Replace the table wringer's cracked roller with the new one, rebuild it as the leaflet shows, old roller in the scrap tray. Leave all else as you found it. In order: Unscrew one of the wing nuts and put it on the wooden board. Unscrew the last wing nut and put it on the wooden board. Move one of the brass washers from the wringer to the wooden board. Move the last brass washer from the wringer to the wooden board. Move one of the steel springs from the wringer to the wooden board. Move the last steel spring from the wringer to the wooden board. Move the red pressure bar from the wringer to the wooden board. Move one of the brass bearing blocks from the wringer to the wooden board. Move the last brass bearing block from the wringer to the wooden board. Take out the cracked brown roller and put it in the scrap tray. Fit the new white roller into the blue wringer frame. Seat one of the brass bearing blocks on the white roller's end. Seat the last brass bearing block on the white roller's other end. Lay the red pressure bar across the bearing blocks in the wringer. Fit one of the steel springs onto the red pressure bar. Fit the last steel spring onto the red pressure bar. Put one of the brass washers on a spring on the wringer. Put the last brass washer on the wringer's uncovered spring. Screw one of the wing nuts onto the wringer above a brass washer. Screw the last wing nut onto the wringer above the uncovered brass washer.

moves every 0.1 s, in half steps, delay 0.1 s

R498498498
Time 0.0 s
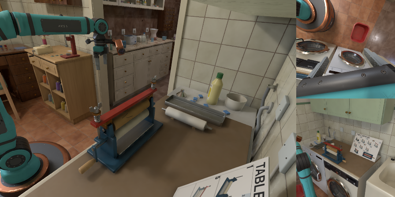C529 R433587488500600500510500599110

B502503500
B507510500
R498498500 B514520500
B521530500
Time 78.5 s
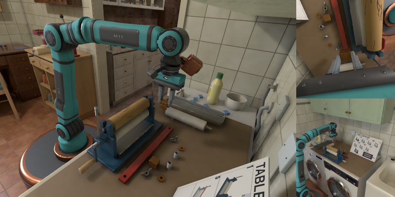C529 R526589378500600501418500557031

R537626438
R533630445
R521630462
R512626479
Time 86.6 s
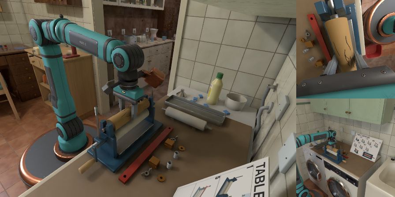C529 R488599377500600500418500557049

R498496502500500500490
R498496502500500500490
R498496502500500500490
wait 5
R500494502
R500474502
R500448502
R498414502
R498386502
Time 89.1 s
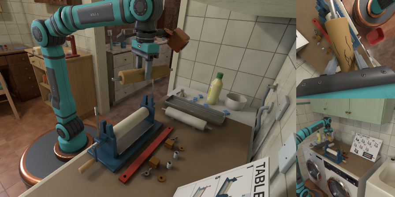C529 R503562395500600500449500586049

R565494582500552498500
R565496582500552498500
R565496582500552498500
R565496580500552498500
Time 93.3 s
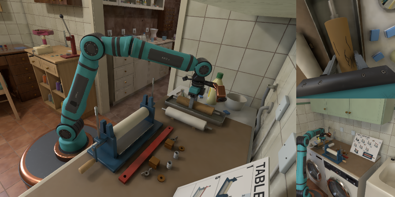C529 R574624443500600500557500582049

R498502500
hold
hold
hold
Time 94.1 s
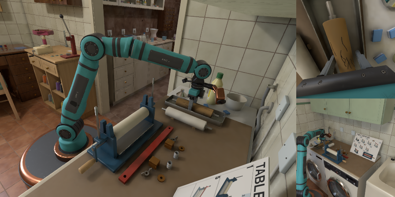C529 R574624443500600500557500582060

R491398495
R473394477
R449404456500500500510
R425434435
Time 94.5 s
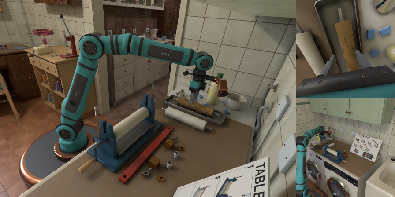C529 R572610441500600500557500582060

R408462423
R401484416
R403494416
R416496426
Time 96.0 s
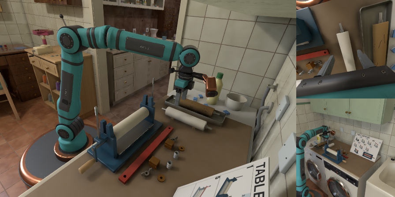C529 R549604420500600500557500582070

R531556477
R535578474
R528592481
R515592490
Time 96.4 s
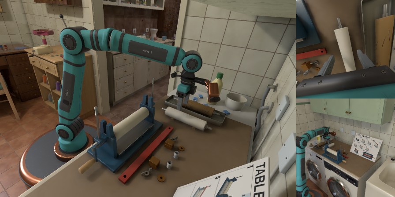C529 R554612416500600500557500582070

R504576496
R498556500
R498534500
hold
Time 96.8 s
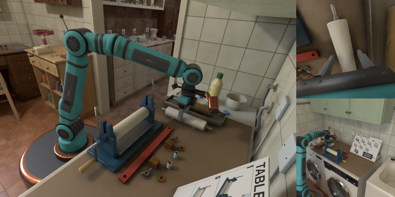C529 R555625415500600500557500582070

hold
R498498502500500500460
R498498502500500500460
R498498502500500500460
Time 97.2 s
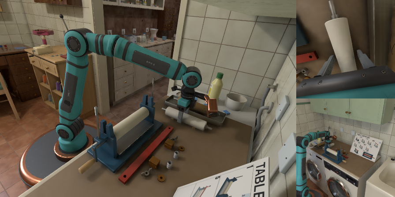C529 R555626415500600500557500582052

R498498502500500500490
R498498502500500500490
R498498502500500500490
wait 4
R498476500
R498452502
R498412502
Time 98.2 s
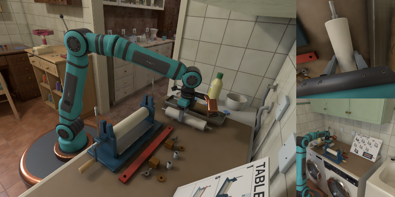C529 R555624415499600500557500582049

R494378503498498498500
R487354509498492498500
R478348516500486498500
R469348523500480500500
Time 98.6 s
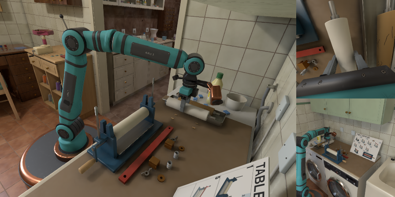C529 R554605416500600500554500584049

R465350526500476500500
R463352528500474500500
R459354527500472500500
R453358523500468498500
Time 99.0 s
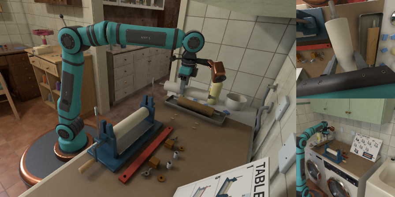C529 R548583420500600500542500591049

R446364516500464498500
R438388499500460498500
R432416478500456500500
R426450459500452500500
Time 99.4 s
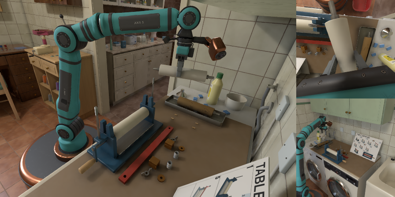C529 R539564421500600500523500597049

R424474445500452500500
R421488438500452500500
R421492436500452500500
R421494436500450500500
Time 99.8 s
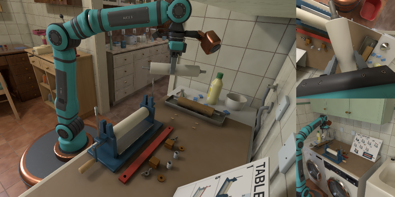C529 R528562412500600500496500600049

R421494436498450500500
R421494436498450500500
R421492436500452498500
R421494436500452498500
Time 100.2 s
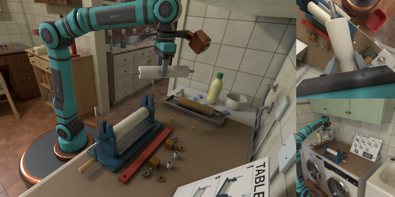C529 R516562401500600500468500595049

R423494437500452500500
R423494439500452500500
R423494439500450500500
R421492436500450500500
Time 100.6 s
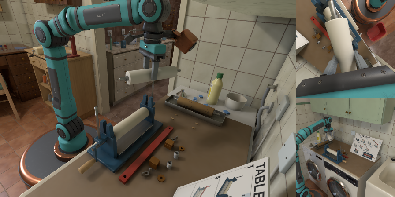C529 R504562391500600500444500583049

R421494436500452500500
R423504437500452500500
R426516441500456500500
R443546457498466500500
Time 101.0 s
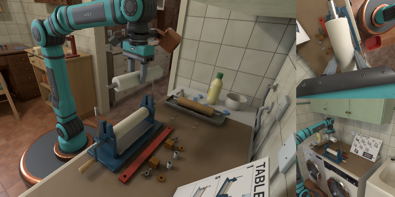C529 R492563381501600501424500565049

R463576472498478500500
R481598488
R490604497
R496594502
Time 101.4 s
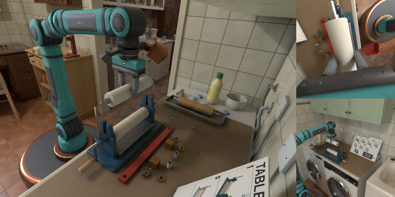C529 R488577377500600500418500557049

R498578504
R498552504
R498532504
R498518502
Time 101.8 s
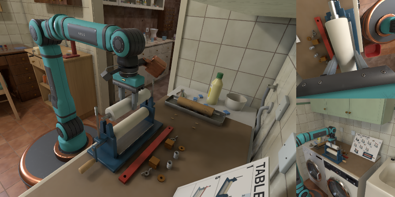C529 R488588377500600500418500557049

R498512502
R498510502
R498510502
R498510502
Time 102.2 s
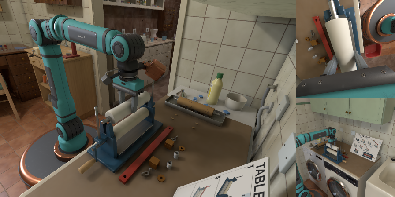C529 R488591377500600500418500557049

R498510502
hold
hold
hold
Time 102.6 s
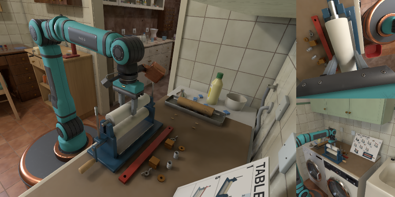C529 R488593377500600500418501557049

R500494504502500500500
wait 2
R498494502
R498502502
R498516502
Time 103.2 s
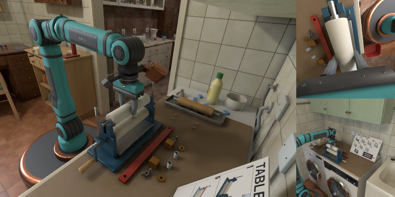C529 R488593377500600501418500557049

R498528502
R498530502
R498522502
hold
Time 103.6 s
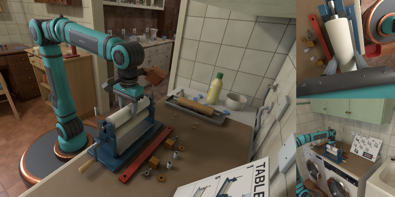C529 R488598377500600501418500557049

hold
hold
R498500502500500500515
hold
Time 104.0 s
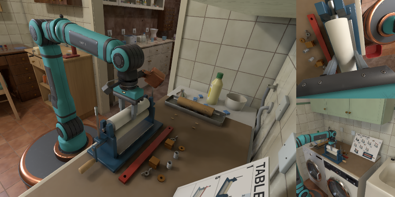C529 R488599377500600500418500557050

hold
hold
R500496502
R500478502
R500456500
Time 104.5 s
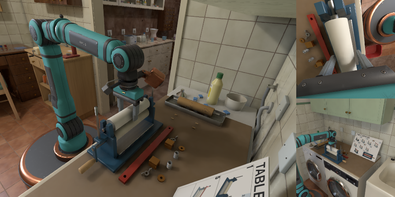C529 R488598377500600500418500557064

R507428491
R519414474500500500483
R544432447
R568462419
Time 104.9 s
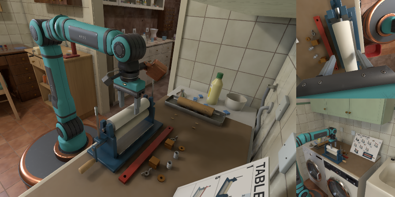C529 R490587374500600500418500557047

R582502401
R585532395
R578562402
R569584413
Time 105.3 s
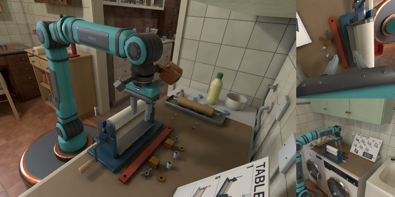C529 R504590358500600501418499557047

R561602425
R552610434
R542598447
R531576459
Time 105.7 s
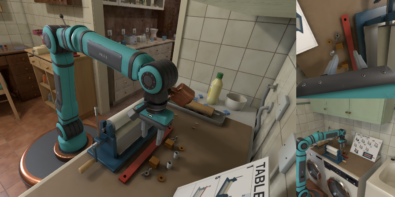C529 R513606347499600501418499557047

R519544476
hold
R502506498
hold
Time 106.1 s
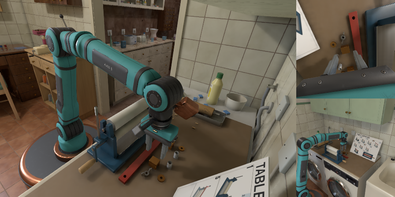C529 R515612344500600501418499557047

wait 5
R498496504
hold
hold
R500510504
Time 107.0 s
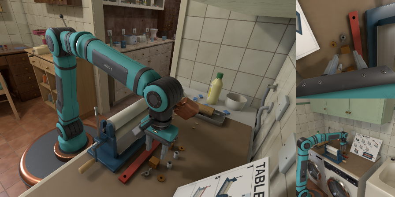C529 R515612344500600501418500557047

R500526502
R500546502
R498558502
R498554502
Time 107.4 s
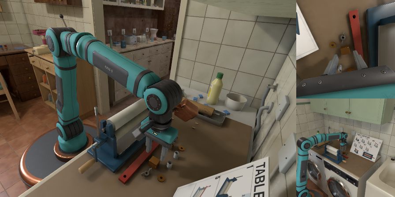C529 R516617344500600501418500557047

R498542502
R498524502
hold
hold
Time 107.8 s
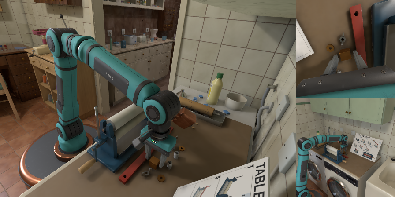C529 R516624344500600501418500557047

R498498504498500500460
R498498504498500500460
R500498504498500500463
hold
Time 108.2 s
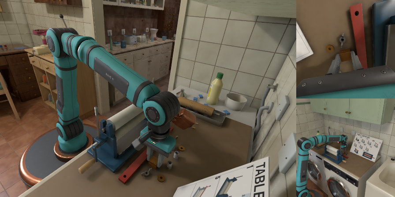C529 R516624344500600500418500557032

R500498502
hold
hold
R498476502
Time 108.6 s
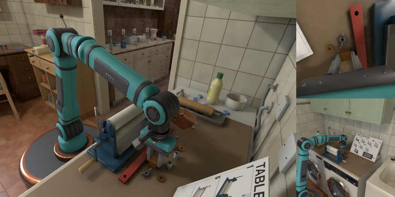C529 R516624344500600500418500557032

R498452502
R490414503
R481384506
R462368512
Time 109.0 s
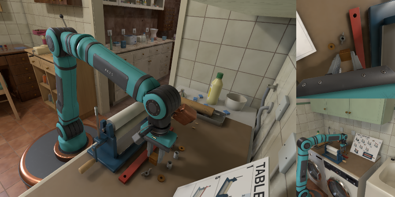C529 R515615344500600500418500557032

R446364516
R431366520
R425370521
R415380524
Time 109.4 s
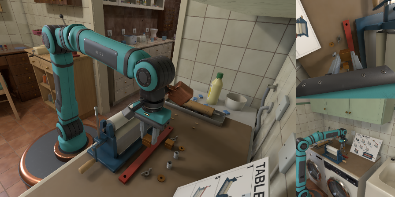C529 R506594346500600500418501557032

R404390527
R388412529
R375436534
R367466535
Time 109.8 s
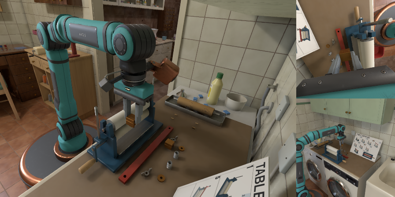C529 R490579350500600500418501557032

R371490535
R402516525
R442532517
R475536507
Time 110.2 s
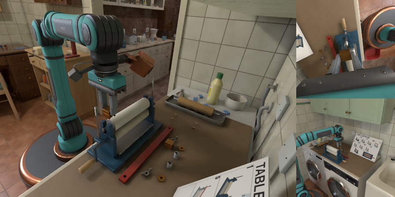C529 R473580354501600500418501557032

R492530503
R496520504
R498514504
R498512504
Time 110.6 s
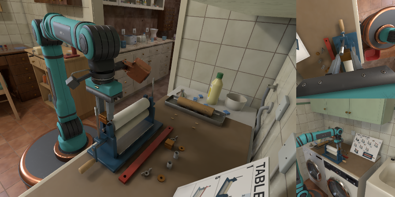C529 R472585354500600500418500557031

R498512502
R498508502
R498504502
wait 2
R498498502
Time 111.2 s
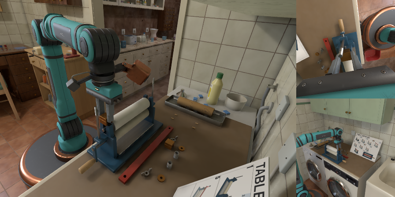C529 R472586354500600500418500557031

R498492502
R498490502
hold
R498496502
R498502502
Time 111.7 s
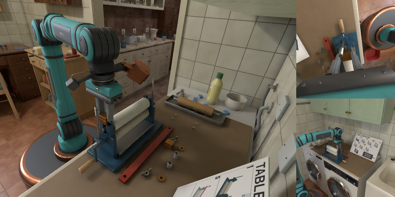C529 R472585354500600500418500557031

R498506502
R498506502
R500504502
hold
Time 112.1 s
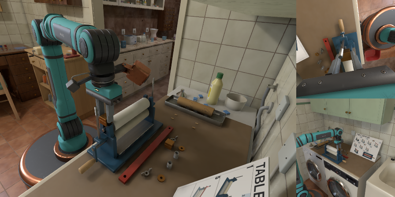C529 R472587354500600500418500557031

hold
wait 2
R498502502
R496506502
R496510502
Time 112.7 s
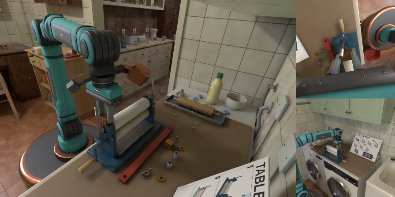C529 R472587354500600500418500557031

R496510502
R498508502
hold
hold
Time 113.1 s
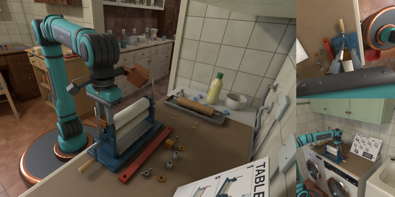C529 R472589354500600500418500557031

hold
R498498502500500500516
hold
hold
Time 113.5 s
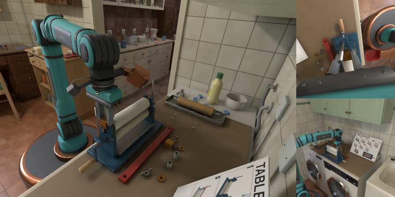C529 R472589354500600500418500557048

hold
R500486504
R502468504
R523452507
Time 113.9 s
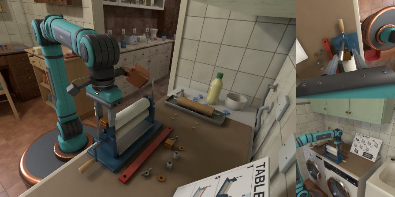C529 R472588354500600500418500557047

R561450513
R598462520
R626478525
R638496528
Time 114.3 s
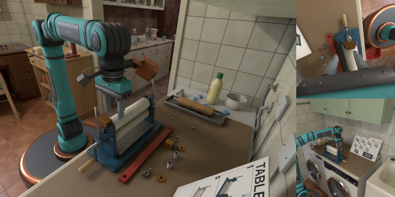C529 R484582356500600500418500557047

R639510530
R635532532
R627554531
R617576530
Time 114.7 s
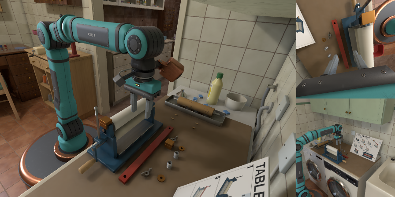C529 R505585361499600500418500557047

R608592527
R600602526
R596608525
R584598522
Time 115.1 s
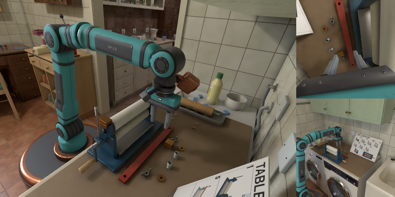C529 R522600365499600500418500557047

R570582518
R547556514
R525530509
hold
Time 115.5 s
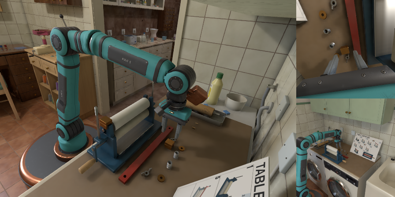C529 R532612367499600500418500557047

hold
hold
R500498502
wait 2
R500510502
R498526502
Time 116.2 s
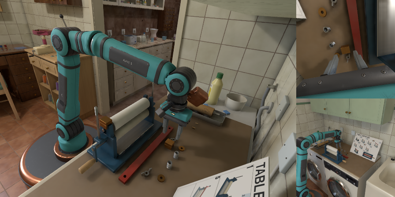C529 R532612367500600500418500557047

R498548502
R498560502
R498556502
R500542502
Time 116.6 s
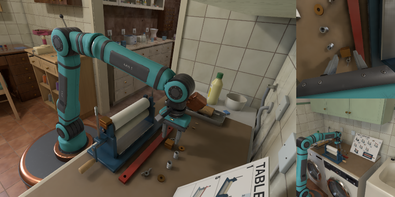C529 R532621367500600500418500557047

R498524502
hold
hold
R498498504500500498460
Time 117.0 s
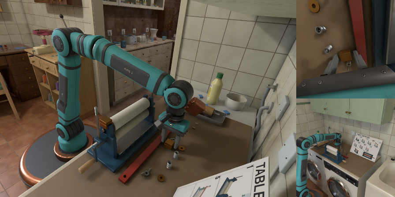C529 R532624367500600500418500557047

R500496504500500500460
R500496502500500500460
hold
hold
